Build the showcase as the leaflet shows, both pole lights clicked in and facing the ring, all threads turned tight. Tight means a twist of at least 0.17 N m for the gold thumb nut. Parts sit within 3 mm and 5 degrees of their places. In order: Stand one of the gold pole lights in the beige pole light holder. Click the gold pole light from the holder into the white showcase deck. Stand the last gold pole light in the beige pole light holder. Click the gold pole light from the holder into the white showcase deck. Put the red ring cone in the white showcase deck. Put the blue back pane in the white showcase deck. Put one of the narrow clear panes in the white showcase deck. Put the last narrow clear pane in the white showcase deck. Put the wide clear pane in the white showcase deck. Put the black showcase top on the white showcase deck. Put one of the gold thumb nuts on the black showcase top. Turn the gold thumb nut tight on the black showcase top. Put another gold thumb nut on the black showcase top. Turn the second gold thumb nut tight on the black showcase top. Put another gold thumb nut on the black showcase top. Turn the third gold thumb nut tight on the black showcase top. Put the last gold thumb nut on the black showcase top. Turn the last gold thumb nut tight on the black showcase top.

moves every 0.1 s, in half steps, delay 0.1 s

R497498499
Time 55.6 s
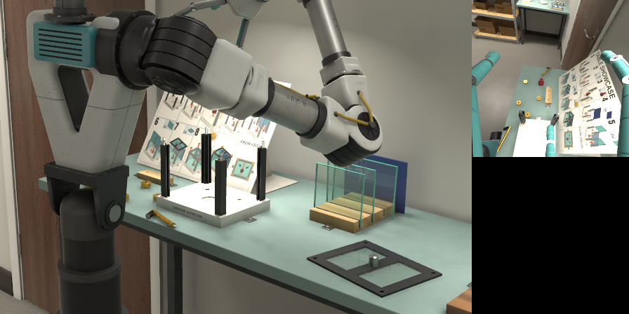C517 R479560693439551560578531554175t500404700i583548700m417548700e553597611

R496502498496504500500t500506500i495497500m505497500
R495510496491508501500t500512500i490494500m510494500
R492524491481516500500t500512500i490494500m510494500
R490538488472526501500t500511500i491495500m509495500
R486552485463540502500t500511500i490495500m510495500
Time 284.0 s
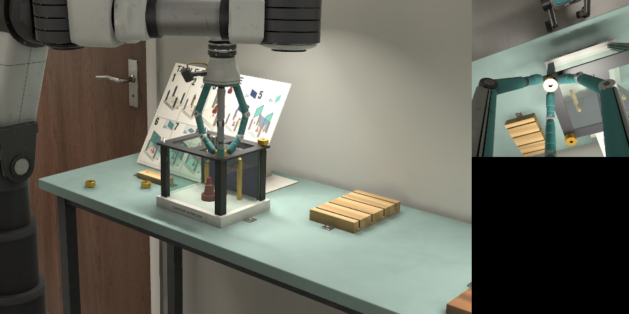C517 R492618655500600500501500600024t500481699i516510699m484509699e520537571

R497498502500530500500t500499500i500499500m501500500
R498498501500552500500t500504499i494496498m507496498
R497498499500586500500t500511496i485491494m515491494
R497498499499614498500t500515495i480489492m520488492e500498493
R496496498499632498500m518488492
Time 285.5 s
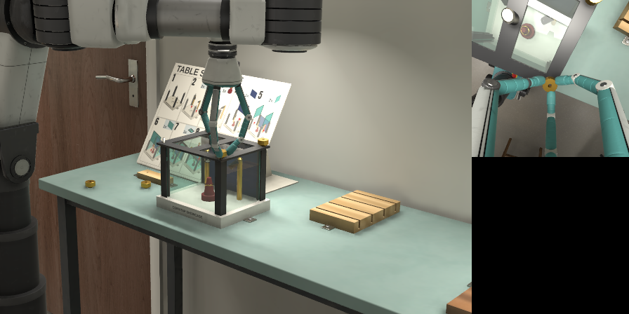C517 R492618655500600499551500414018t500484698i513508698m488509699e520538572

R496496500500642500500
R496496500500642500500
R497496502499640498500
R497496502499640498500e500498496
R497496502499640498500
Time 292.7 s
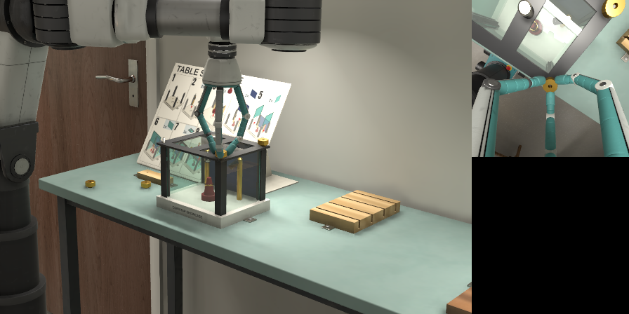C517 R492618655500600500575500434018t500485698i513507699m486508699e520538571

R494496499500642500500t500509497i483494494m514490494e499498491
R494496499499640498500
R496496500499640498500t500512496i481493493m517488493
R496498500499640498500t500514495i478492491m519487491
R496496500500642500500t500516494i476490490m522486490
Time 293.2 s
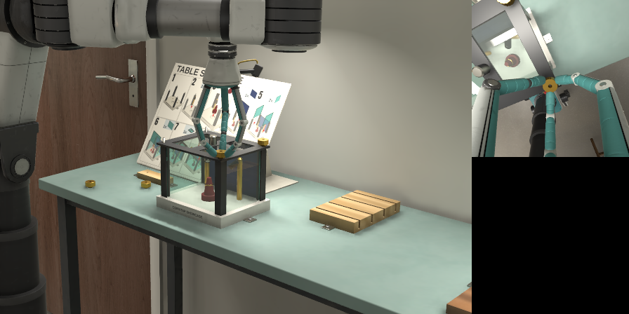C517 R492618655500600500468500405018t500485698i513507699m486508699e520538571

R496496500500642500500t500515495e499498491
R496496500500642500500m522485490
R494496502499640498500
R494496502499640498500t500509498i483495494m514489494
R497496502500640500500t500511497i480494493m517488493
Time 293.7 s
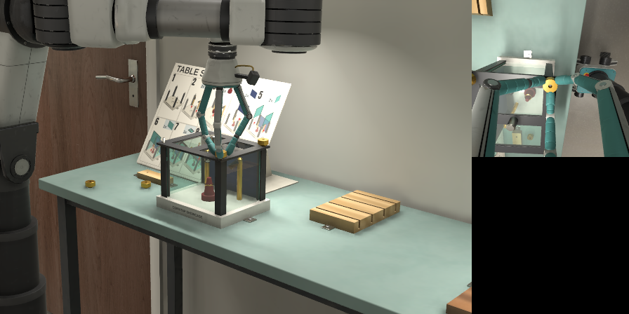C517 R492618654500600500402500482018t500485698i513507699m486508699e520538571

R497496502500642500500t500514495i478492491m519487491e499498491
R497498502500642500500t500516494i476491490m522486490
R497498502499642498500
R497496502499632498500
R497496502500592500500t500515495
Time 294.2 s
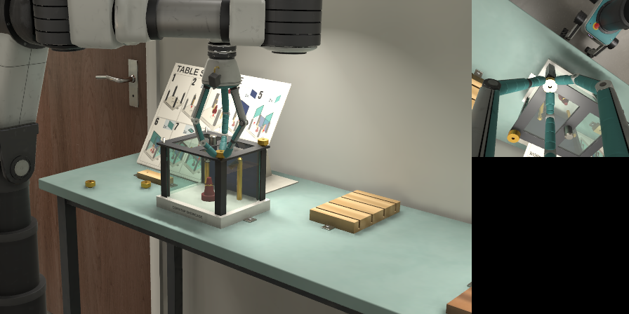C517 R492618654500600500429500571018t500485698i513507699m486508699e520538571

R498496501500548500500
hold
hold
hold
R498496501500496500500t500511496i482493493m517489493
R498496501500486500500t500504499i494498498m506496498
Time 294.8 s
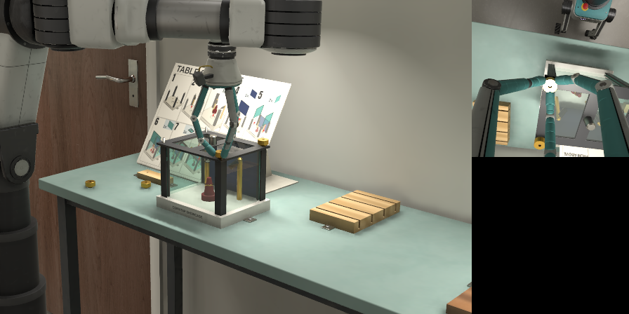C517 R492618655500600500454500589018t500485698i513507699m486508699e520539571

R498496501502448499500t500499500i501500500m499500500
R498498501502408499500t500499500i501501500m499501500e498496489
R498498501502378499500t500499500i501501500m499501500
R498498501500366500500t500499500i501501500m498502500
R496498500500364500500t500498500i502500500
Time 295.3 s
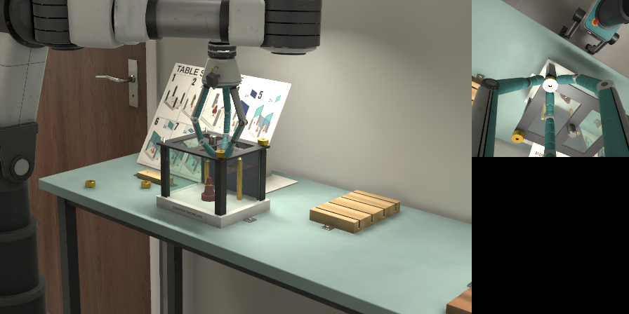C517 R492618655500600500420500560023t500482699i515509699m484508699e520538571

R497498499500364500500e498498494
R496498498500366500500t500500499
R497498499500366500500t500499500i502501500m499501500
R496498500500364500500t500498501
R496498500500364500500m499501500e500498493
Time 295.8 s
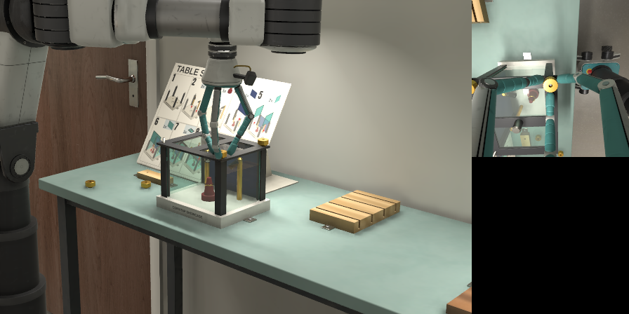C517 R492618655500600500407499462027t500481698i517510699m482510699e520538571

R497498499502364499500i501501500
R497496499502364499500t500499500m499501500
R497496499500364500500
R497498499500366500500e498498494
R496498500500366500500
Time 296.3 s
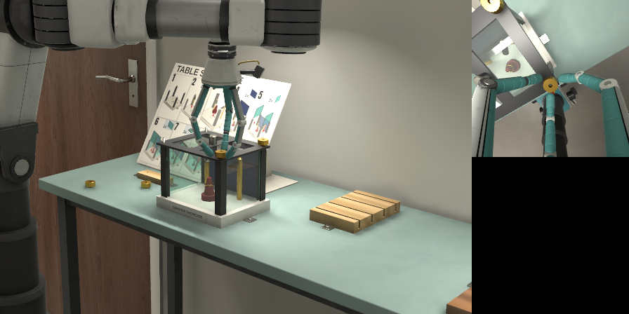C517 R492618655500600500495500400032t500478699i519511699m481511699e520538572

R496498500501366502500
R496498500501364502500
R497498499500364500500e499498491
R497498499500364500500
R497496499500364500500
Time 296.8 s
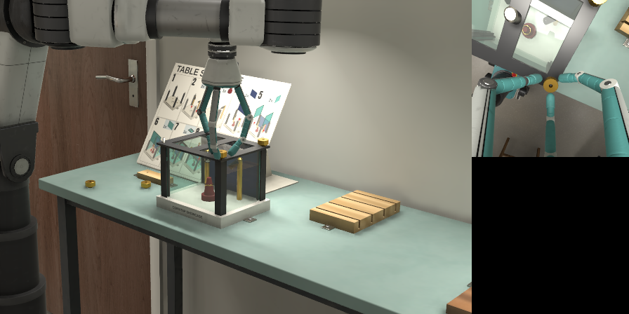C517 R492618655500600500583500444032t500478699i519511699m481511699e520538571

R496498500500364500500
R497498499501364502500e499496491
R497498499501366502500
R497496499500366500500
R496498500502366499500
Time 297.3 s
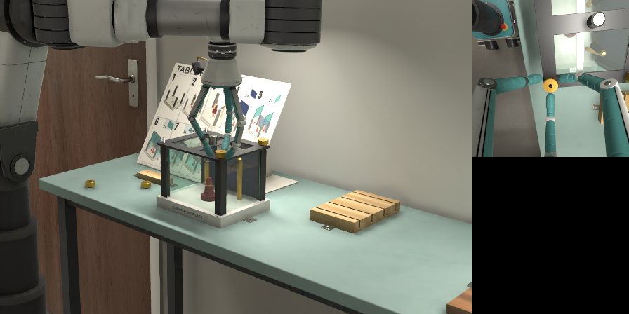C517 R492618655499600500591501542032t500478699i519511699m481511699e520537571

R496498500500372500500
R498498501500410500500
R498496501500454500500
hold
R496498500500496500500
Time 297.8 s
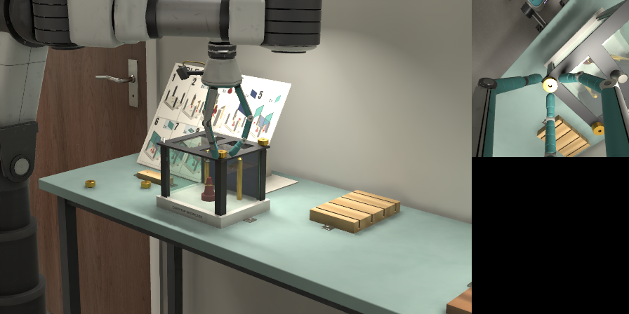C517 R492618655500600500543500590032t500478699i519511699m481511699e520538571

hold
hold
R497498499500502500500t500502500i498499500m501499500
R497498499500504500500t500504500i496498500m503498500
R497498499500508500500i496498500
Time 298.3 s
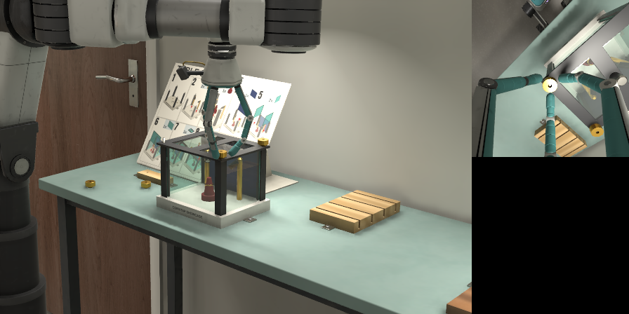C517 R492618655500600500542500591030t500479699i518511699m481511699e520538571

R497496499500512500500t500504500i496498500m503498500
R497496499500530500500t500503500m503498500e498494494
R497498499500552500500t500504499i495497498m505497499
R496498500499584498500t500512496i483490493m516491494
R496498500499610498500t500521492i472485487m526485488
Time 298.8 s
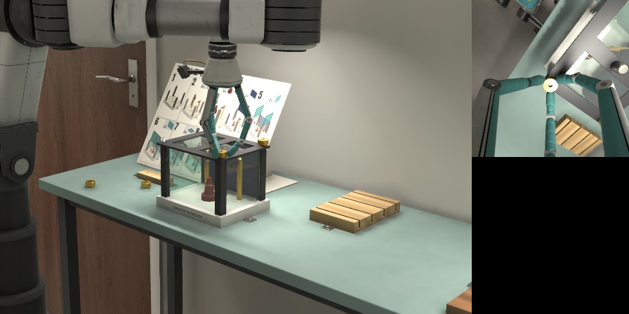C517 R492618655500600500567501574020t500484699i514508699m486509699e520537571

R496496500499626498500t500523491i470484486m528483487
R496496500500634500500e499498491
R498496501502636499500t500521492i470483486
R498496501500636500500m527485487
R498496501499636498500
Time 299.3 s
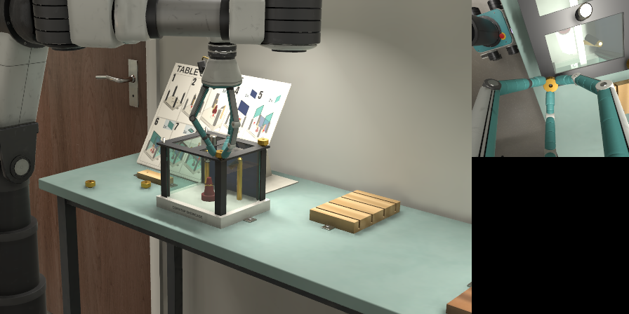C517 R492618655500600500599500485017t500485698i513508699m487507698e520538571

R498496501499636498500e500498496
R498496501499636498500
R497496499500636500500
R497496499500636500500
R497496499500636500500
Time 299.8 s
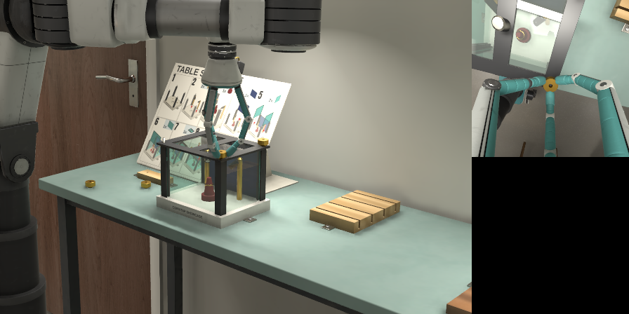C517 R492619655499600500538500407017t500485698i513508699m487507698e520538571

R497496499499636498500e500496493
R497496499499636498500
R497496499499636498500
R497496499500636500500
R497496499500636500500
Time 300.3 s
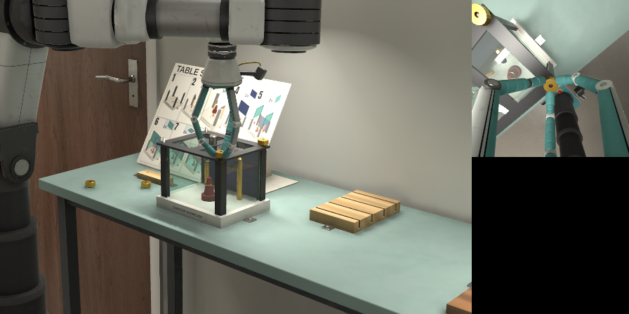C517 R492619655500600500440500420017t500485698i513508699m487508698e520538571

R497496499500636500500e498496494
R497496499499636498500
R496496500499628498500
R496496498500590500500i469486486
R496496498500548500500i467488486m524482488
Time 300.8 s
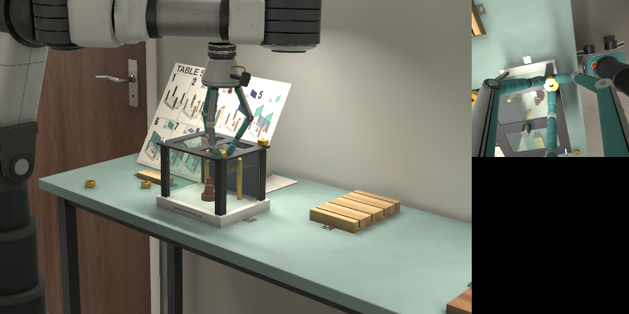C517 R492619655500600500400500502018t500485698i516504699m490511698e520538571

Rt500517494i470493488m518481490
Rt500513496i475497492m513482493
Ri474497491m514481492
Rt501517494i470496489m517479490
Rt501519493i467495487m520477488
R496494500t501520492i466495486m521476487
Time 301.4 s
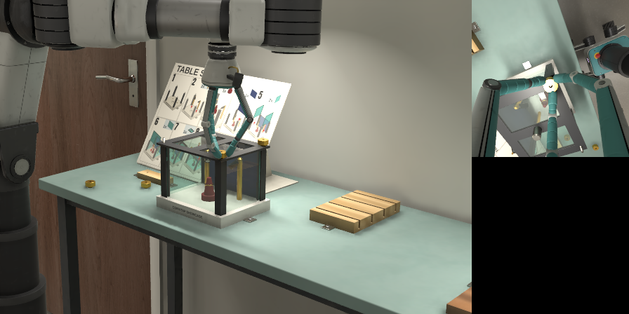C517 R492619655500600500400500509017t500485698i514504699m489511698e520538571

R494494502t501520493m520475488
Rt501519493i466496486
Rt501520493i465496486m521474487
Rt501520493i465497486m520474487
Rt501520493i464497486m521473487
R495494503t501520493i465498486m520473487
R495494503500522500500
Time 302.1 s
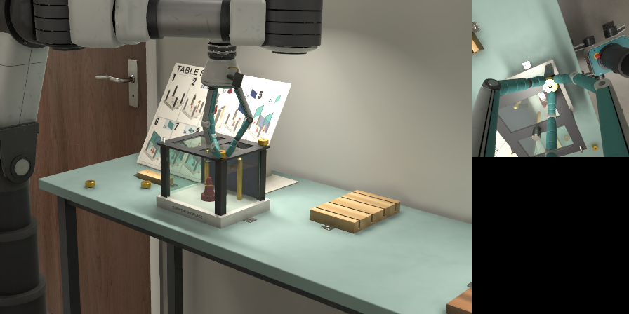C517 R492619654500600500400500509017t500485698i513504698m488510698e520538571

R495494503500562500500
R495494503500576500500t501520493i466499487m520473487
R495494503500556500500
Rt501519493i465501487m518473487
hold
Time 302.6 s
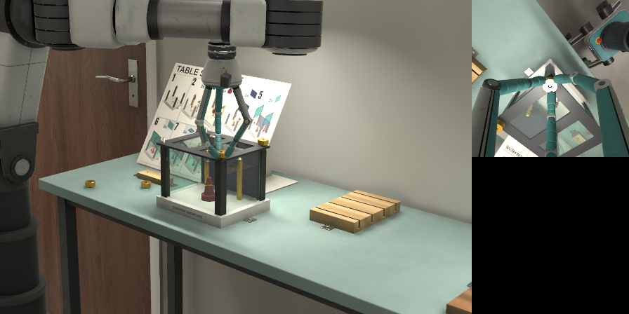C517 R492618654500600500409500541017t500485698i513504698m488510698e520539572

hold
Rt501519493i465502487m518471487
Rt501510497i485497495m511488495
Rt500501500i501500500m501500500
Rt500499500m499501500
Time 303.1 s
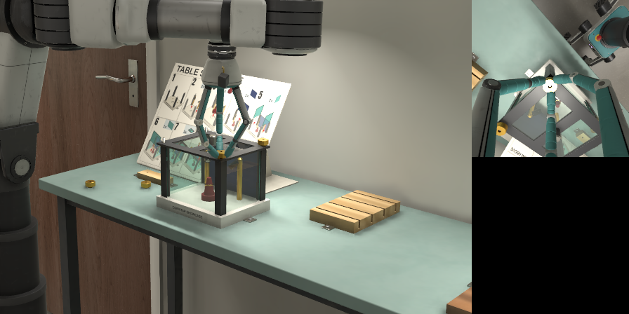C517 R492618655500600500410500544018t500484698i514503699m487510699e520539572

R497494502t500499500i500502500m498500500
R496494500500502500500t500499500i500503500m497501500
R497496499t500499499m497501500
Rt500495500i504506500m495502501
Rt500493500i505507500m495501500
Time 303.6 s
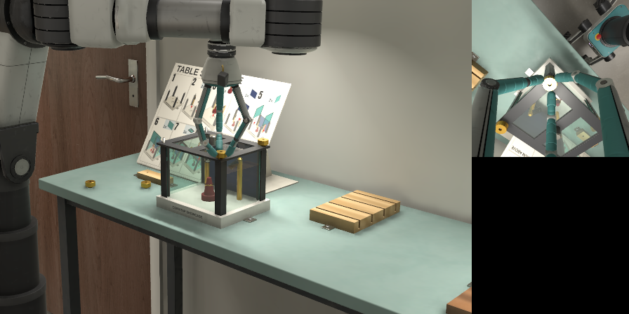C517 R492618655500600500411500545025t500481698i517506699m484511699e520539572

Rt500496501i504505500m496501500
Ri501502500m498500500
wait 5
R497498499
hold
hold
R493478504503494498500
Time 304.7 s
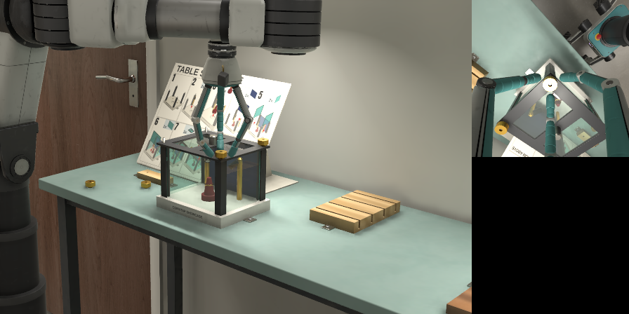C517 R492618655500600500411500545036t500476699i521512699m479512699e520539571

R486460511507486496500
R470452528516468488500e499480503
R453460546525448480500e501480516
R434470568530426469500e505480537
R423480580532412461500e506486555
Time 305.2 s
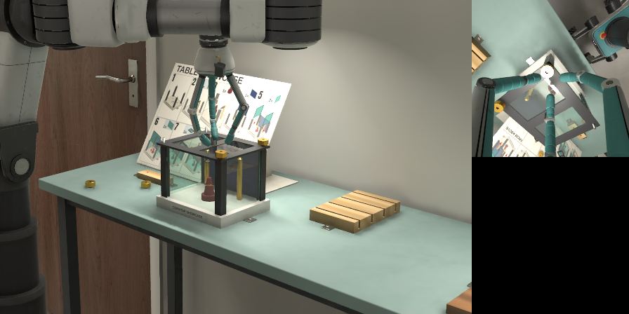C517 R488611661507599511403504524036t500476699i521512699m479512699e520535575

R419490585530408457500e505488572
R423494584524410459500
R431500574515422464500
R442504562508434471500
R457504548504452481500
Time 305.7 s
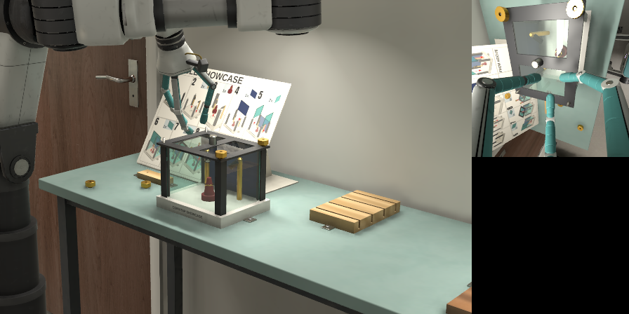C517 R473609681519591537413533464036t500476699i521512699m479512699e521533594

R469504534503464486500
R477504527502474489500
R477504524501476490500
R472506534497468488500e495492536
R461510546490456485500e490488559
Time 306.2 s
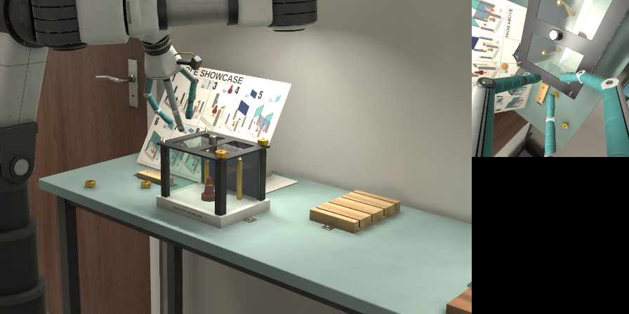C517 R467610689518588544429542444036t500476699i521512699m479512699e521533603

R449518565481440481500e482486587
R438526582471428480500e472488610
R433532597457416485500
R429540604446410489500
R429550602441410497500
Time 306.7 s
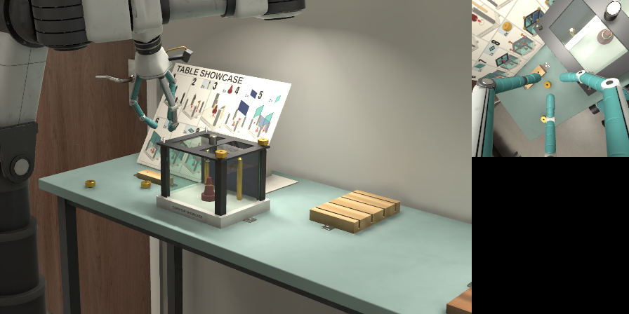C517 R456615702512593535466536413036t500476699i521512699m479512699e515530623

R436562593446418504500
R455582567459440507500
R472598539475462506500
R488606515
R495600503
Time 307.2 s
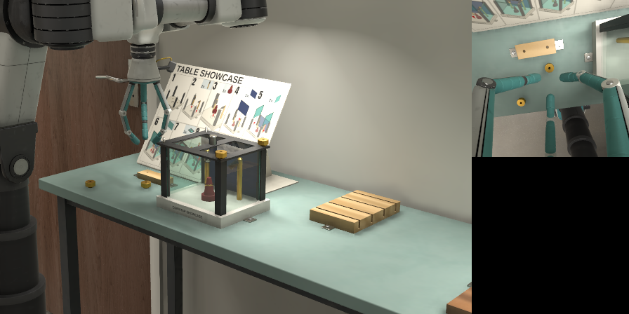C517 R444631718500600500518500402036t500476699i521512699m479512699e500540651

R499582498
R499560498
R497532499
hold
hold
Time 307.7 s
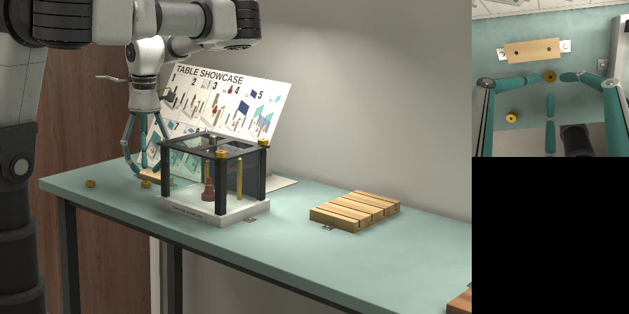C517 R443648718500600500520500402036t500476699i521512699m479512699e498550653

hold
R498518501
R498538501
R498548501
R498544501
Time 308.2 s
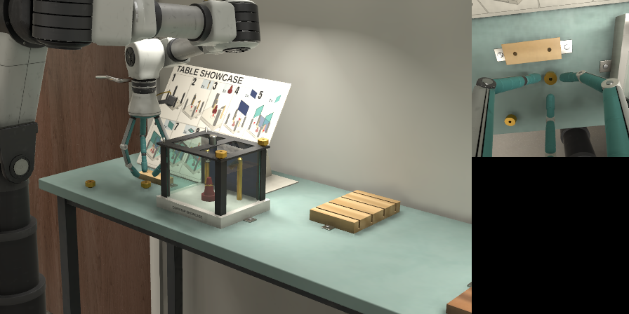C517 R443653718500600500520500402036t500476699i521512699m479512699e497553653

R498528501
hold
hold
hold
Rt500502500i498499500m502499500
Rt500505500i496498500m504498500
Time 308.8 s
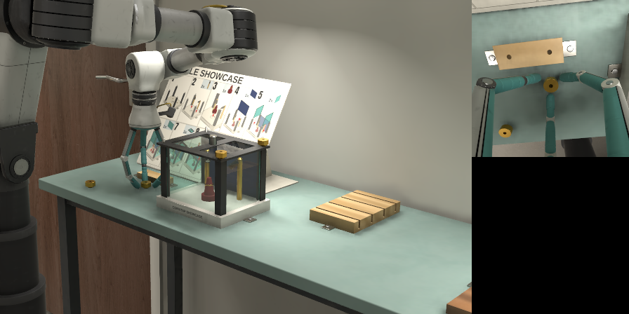C517 R443658718500600500520500402035t500476699i521512699m479512699e496555653

hold
Rt500505500i496498500m503498500
Rt500504500i496498500m503498500
Rt500501500i499500500m500499500
Rt500506498i492495497m508495497
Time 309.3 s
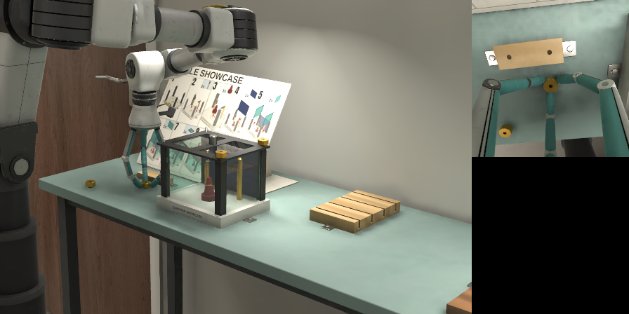C517 R443658718500600500520500402023t500483699i516509699m484509699e496555653

Rt500512496i485491494m516491494
R497494499
R497478499t500513496i484491494m517490494
R497460499i483491494
R497450499m517489493
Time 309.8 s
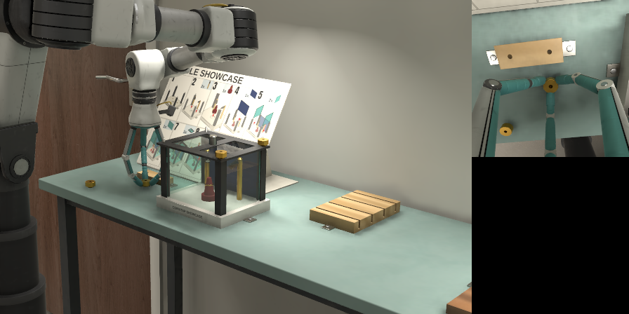C517 R443656718500600500520500402018t500485698i514508698m486508699e496555653

R496454498i482491494m518489493
R497468499t500513495i482491493m519489492
Rt500514495m520489492
hold
Ri481490492m521488491
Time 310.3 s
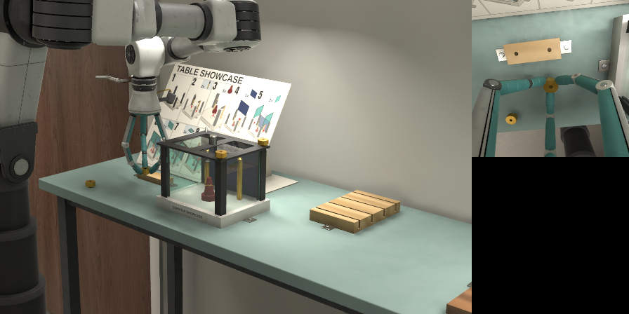C517 R444649718500600500520500402018t500486698i513508698m486508699e498550652

Rt500514495i480489492m521487491
R497496499499498498500t500515495m522487491
R503482498499486498500i479489491
R511466498500470500500t500516494m523486490
R521450496500448500500i478488490e520462480
R531440492500426500500m524486489
R541432490500406500500t500516494i477488490m525485489
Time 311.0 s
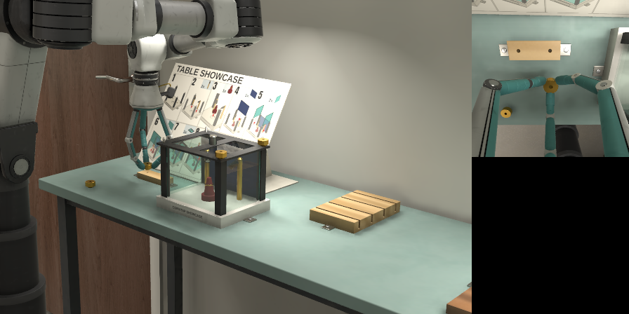C517 R445644718500600500535500406018t500486698i513508698m486508699e499547651

R547430489500392500500t500517494
R552428488500384500500
R551430491500380500500
R550432490498378501500
R552436488498378501500
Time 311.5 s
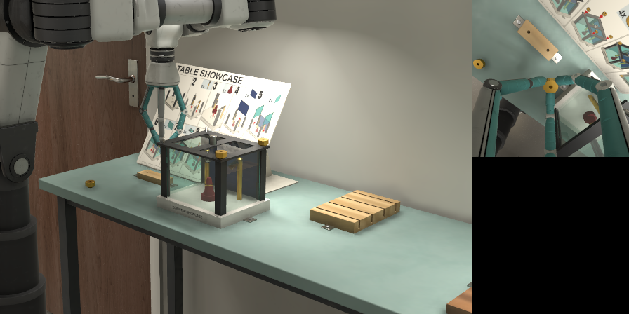C517 R456629716500600500592500460017t500486698i513508698m486508699e505538644

R552438488500380500500
R553442490500380500500
R552446488500380500500e518478465
R550450490500378500500e516478466
R550454490499380498500
